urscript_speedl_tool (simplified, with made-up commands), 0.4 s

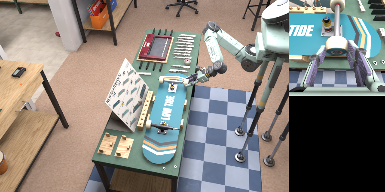R 221 1231 1282, -74 65 17, 22 0 97, 51. Base. Camera 1346, -5 72 69, 100 7 0

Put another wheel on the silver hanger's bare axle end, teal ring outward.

speedl(in_tool([0.014, 0.001, 0.015, 0.00, 0.00, 0.00]), a=5)
rq_move(192)
set_base([0.000, 0.000, 0.000])
